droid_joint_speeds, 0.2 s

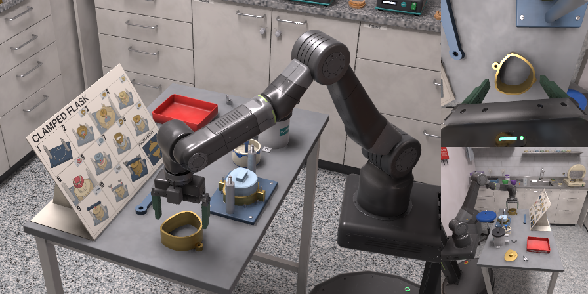R joints -44 45 61 0 74 138, 537 376 65, 0 0 -100, -100 6 0, 110. Torso joints 368. Camera 141 1516 1063, 21 -81 -55, -97 -25 -1

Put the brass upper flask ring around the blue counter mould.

[-0.01, 0.05, 0.03, 0.00, -0.08, 0.01, 0.00, 0.000]
